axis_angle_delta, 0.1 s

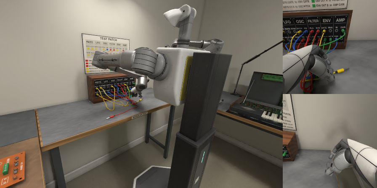R 498 -383 334, 12 23 -96, 88 -48 0, 5, tips 17 35 123, 19 66 123, 7 47 80, -11 44 71. L 487 -77 56, 16 -50 -85, -95 -30 0, 5, tips 17 -36 122, 19 -66 124, 7 -47 80, -11 -44 71. Base. Camera -347 635 451, 71 -63 -32, -65 -76 6

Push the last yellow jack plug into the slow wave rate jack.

right position: 0.0 0.0 0.0; gripper: 0.5; thumb: 0.0 0.0 0.0; index: 0.0 0.0 0.0; middle: 0.0 0.0 0.0; ring: 0.0 0.0 0.0
left position: 0.5 -1.8 -1.1; gripper: 0.5; thumb: 0.0 0.0 0.0; index: 0.0 0.0 0.0; middle: 0.0 0.0 0.0; ring: 0.0 0.0 0.0
base: 0.0 0.0 0.0
